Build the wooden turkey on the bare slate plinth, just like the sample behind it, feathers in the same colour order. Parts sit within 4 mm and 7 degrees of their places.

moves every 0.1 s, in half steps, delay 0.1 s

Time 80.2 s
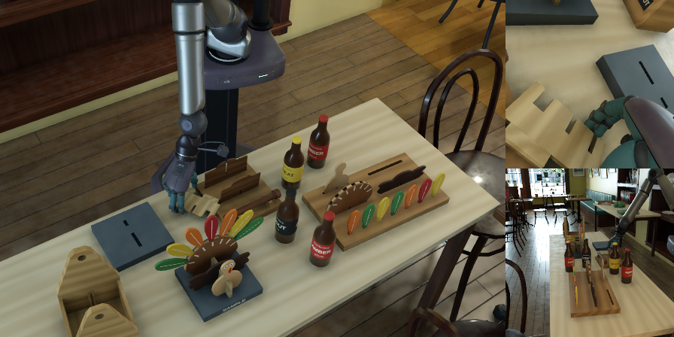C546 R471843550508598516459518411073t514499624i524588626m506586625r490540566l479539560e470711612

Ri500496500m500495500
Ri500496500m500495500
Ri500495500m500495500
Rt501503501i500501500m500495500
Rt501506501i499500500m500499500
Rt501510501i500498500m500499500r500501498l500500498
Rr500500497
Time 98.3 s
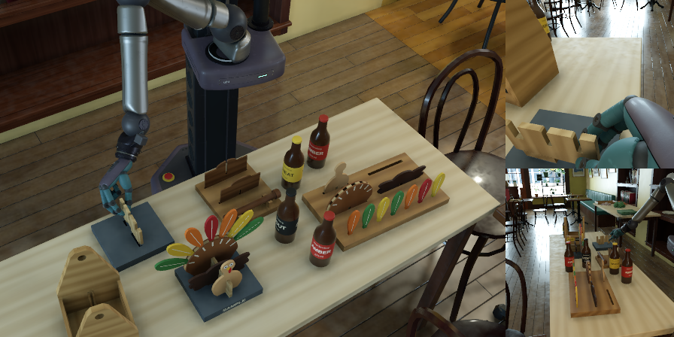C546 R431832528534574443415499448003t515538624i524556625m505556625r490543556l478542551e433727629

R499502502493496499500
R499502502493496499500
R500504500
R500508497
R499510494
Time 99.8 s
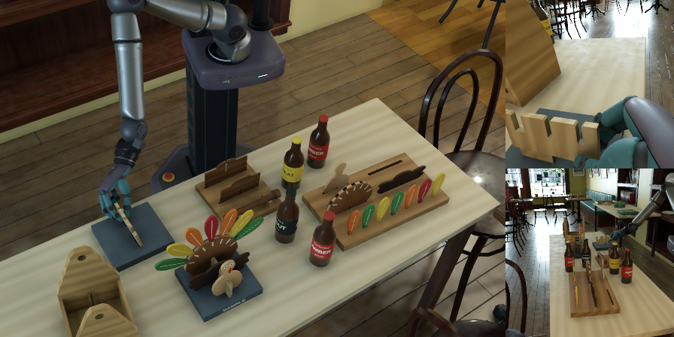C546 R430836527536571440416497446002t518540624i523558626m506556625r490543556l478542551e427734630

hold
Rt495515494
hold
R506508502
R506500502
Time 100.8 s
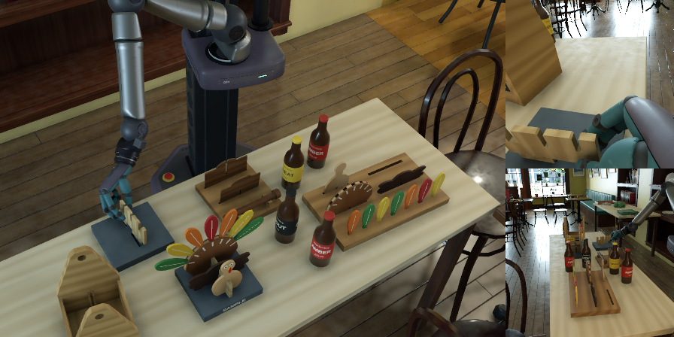C546 R431835527536572441416498446003t514537624i523554625m506556625r490543556l478542551e428733630

hold
R500486503
R500478503
R500478503
R502484501
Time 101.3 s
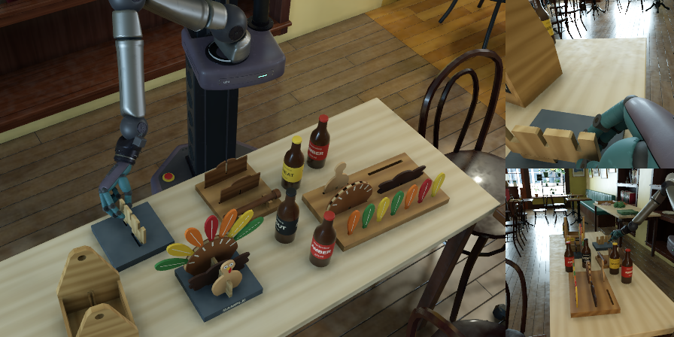C546 R431833527536572441416498446003t514538624i523555625m506556625r490543556l478542551e429731631

hold
hold
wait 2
R500500503500502497500
R499504504501506496500
R501506506501508493500
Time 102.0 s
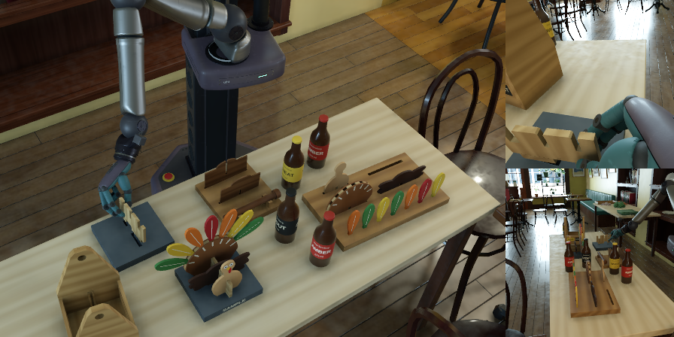C546 R431832527536572440416498446003t514538624i523555625m506556625r490543556l478542551e429731631

R501508506501508493500
R501508506501508493500
R501506506502508494500
R502506501501506496500
R501506498
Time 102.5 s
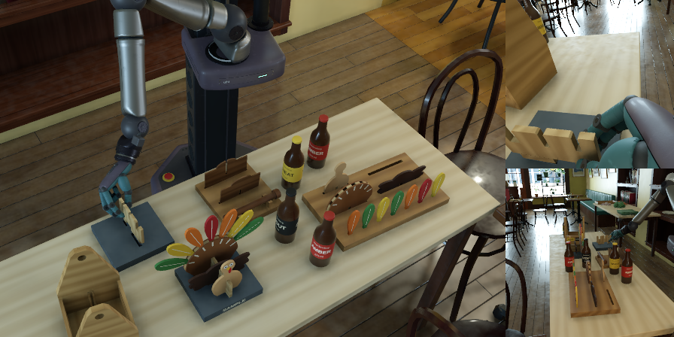C546 R430834528536570439413503451003t514538624i523555625m506556625r490543556l478542551e430731629

R501506498
R501506498
R501506498t501519493
R501506496
R501506498
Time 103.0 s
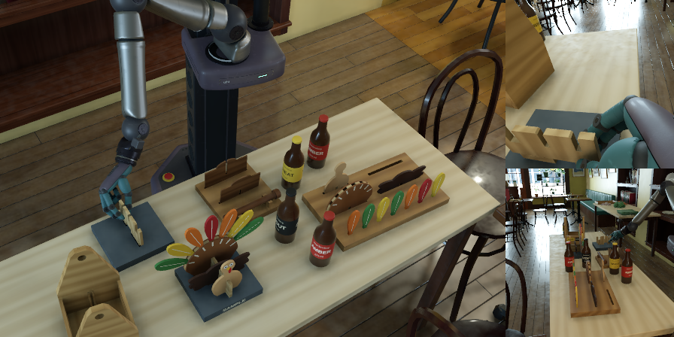C546 R430836527536570439412503452003t514538624i523555625m506556625r490543556l478542551e430732628

R501506498
R502506501
R500506503
hold
hold
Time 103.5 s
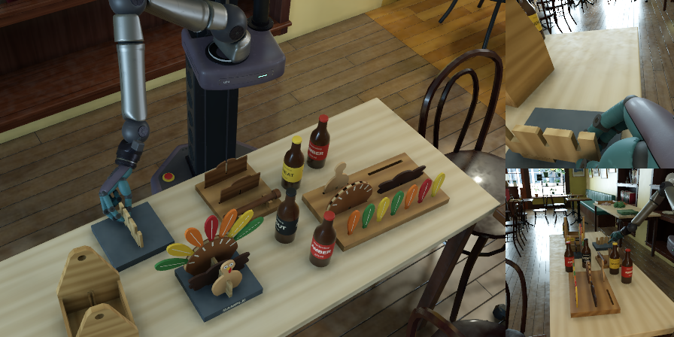C546 R430837527536570439412503452003t514538624i523555625m506556625r490543556l478542551e429733628

hold
hold
R503506502
R503512502
hold
hold
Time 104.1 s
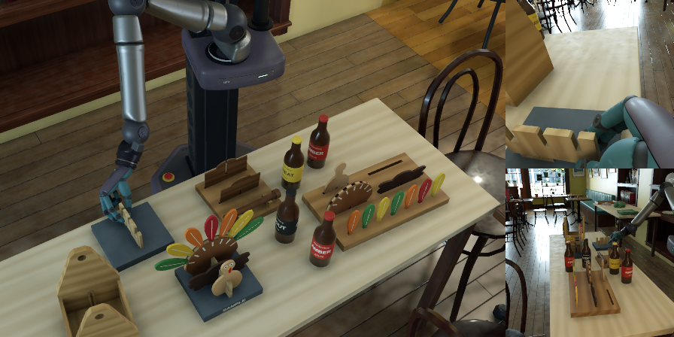C546 R430838527536570438412503452003t514537624i523555625m506556624r490543556l478542551e429734628

R503510502t501519493m500493498
hold
hold
R502502501
R502498501500500500500t500515495i499493497m499495498
R502496501t500505498i500498499m500498499
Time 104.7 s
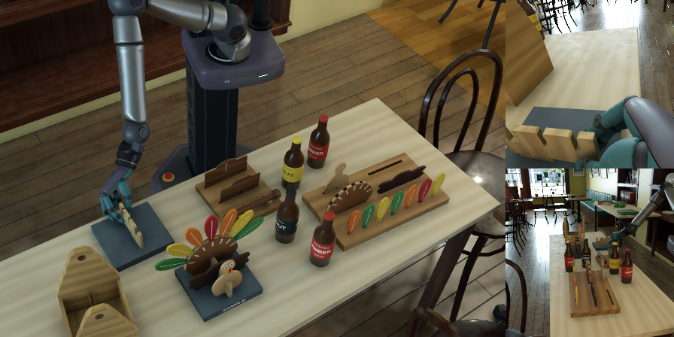C546 R430838527536570438412503452003t515537624i523555625m506556624r490543556l478542551e429734628

Rt500499500i500501500m500501500
Rt500497500i500503500m500503500
Rt500496500i500505500m500505500
Rt500493499i500507500m500508500r500499504l500499504
Rt500495500m500505501r500499503l500499503
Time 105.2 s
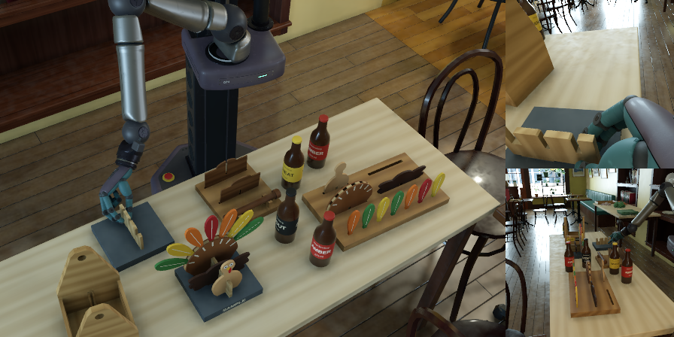C546 R430838527536570438412503452012t514533625i523559625m506560624r490543556l478542551e429734628

Rm500502501r500498506l501498506
Rt501500500l501499503
Rl500500503
Rr500500502l500500502
Rr500500502
Rr500500502
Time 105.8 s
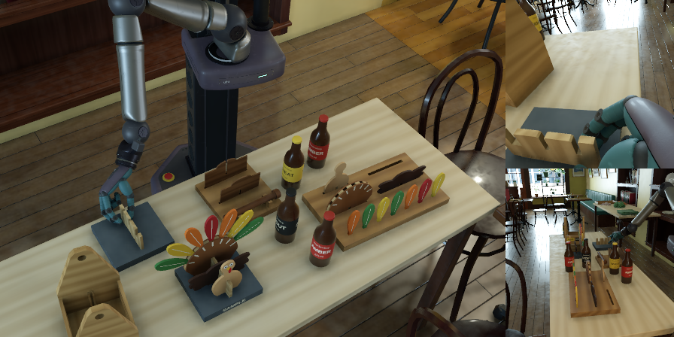C546 R430838527536570438412503452019t515530624i523563625m506564625r490540564l478539558e429734628

Rr500500502l501500501
Rr500500502
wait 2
R502498501t500498500i500502500m500503500
Rm500503501
R502496501t500499500
R502492501m500502501
R502476501
R502454501m500500499
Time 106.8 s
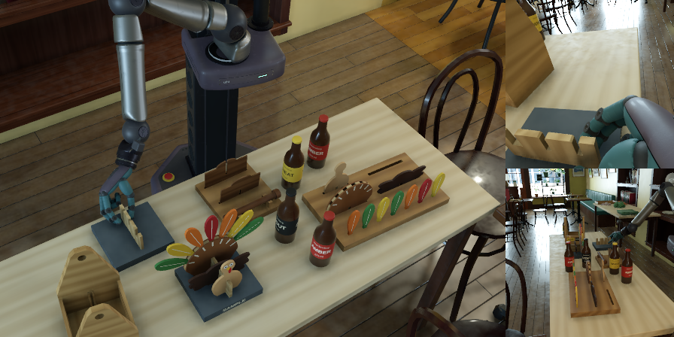C546 R430837527536570438412503452023t515528624i523565625m506567626r490540566l479539559e429733628

R503428502m500499499
R508408503502498501500
R528392504503496502500m500499500
R553386504508490506500i500501500m500500501
R582390506513484510500t500505499i500498500m500498500r500500499
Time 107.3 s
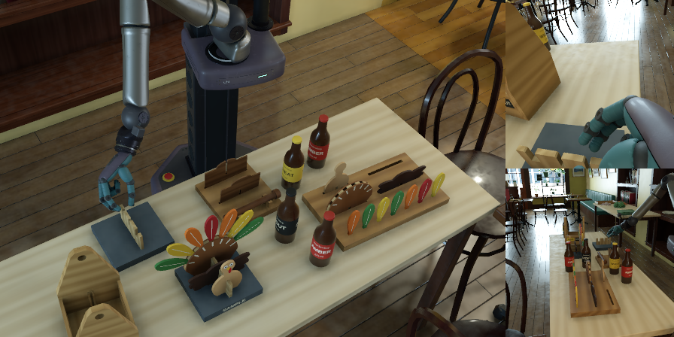C546 R433820527536571440413502450023t515528624i523565625m506566625r490540566l479539559e439718631

R605402509517476514500t500501500i500501500m500499500r501500500
R621416512520470516500t500506499i500497500m500497499r500500499
R631428512522464517500t500498501i500499500m500499500r500500501
R637438514525460517500i500499500
R638448515526458516500m500501500
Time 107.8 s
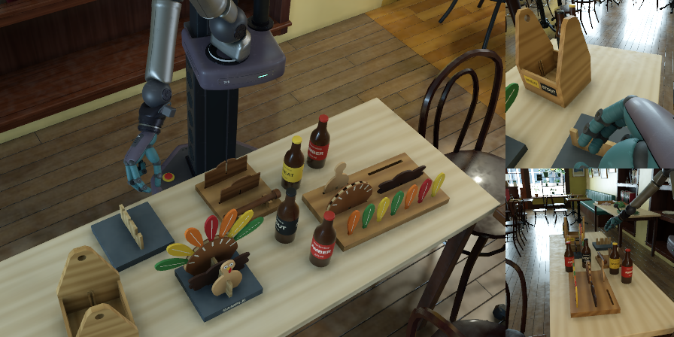C546 R456804529538582458425502434019t515530624i523564625m506564625r490540566l479539559e464700632

R642456518524458514500t500499500
R643462519523456513500
R645468520519456515500
R645472523518456516500
R647478524513456518500
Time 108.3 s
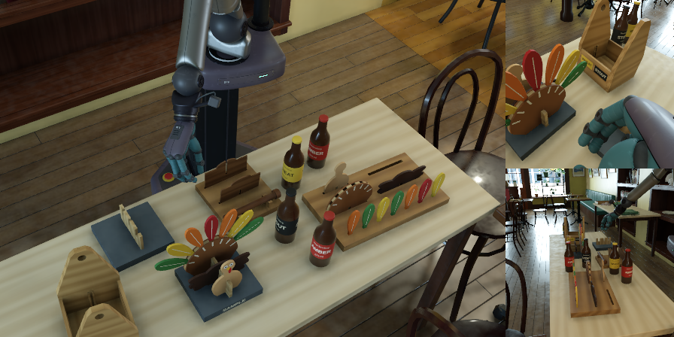C546 R484797534538591482446506416020t515529624i523564625m506564625r490540566l479539559e484694635

R648480526508456519500
R650484527505456519500
R650488530502458520500
R650492530501458521500
R649494531498458522500
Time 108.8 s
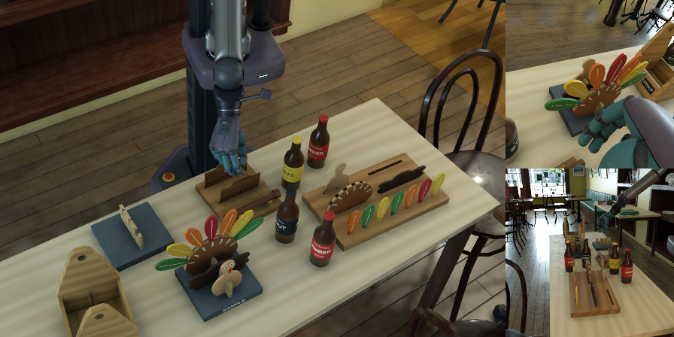C546 R513795539528596496472504404020t515529624i523564625m506564625r490540566l479539559e497691639

R648498533498458522500
R648498533498460522500
R649502534498460522500
R649506534498460522500
R649510537498460522500
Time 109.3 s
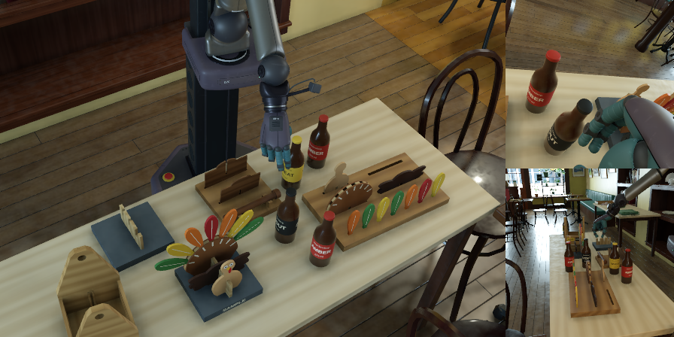C546 R542795546514599501499501400020t515529624i523564625m506564625r490540566l479539559e508692640

R648510539497462523500
R647512540494462523500
R647516540493464525500
R646520542490466525500
R646522542488470528500e592532504
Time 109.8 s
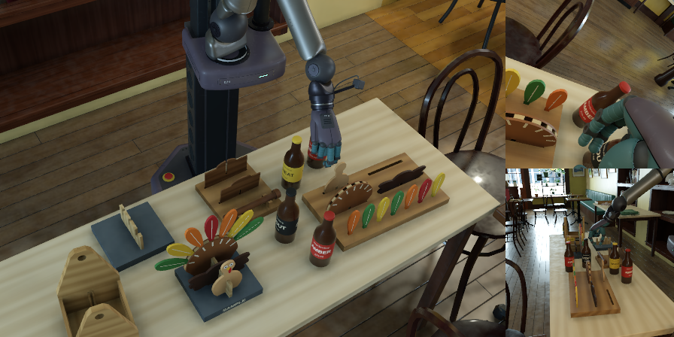C546 R571798553497600499524500403020t515529624i523564625m506564625r490540566l479539559e523696640

R646524544485472532500
R645528546484476533500
R645532546483478535500
R644536548483480535500
R641540548484480536500
